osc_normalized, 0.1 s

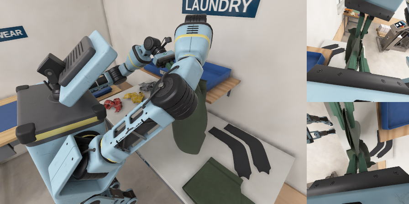R 500 -220 549, 5 0 -100, 100 1 5, 7. L 497 -129 542, -1 -89 -46, -100 1 0, 8. Base. Camera 21 -600 860, 46 66 -59, 79 -61 -6

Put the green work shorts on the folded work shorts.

[0.000, 0.000, 0.000, 0.000, 0.000, 0.000, 0.91, 0.000, 0.000, 0.000, 0.000, 0.000, 0.000, 0.91, 0.024, -0.108, 0.000]
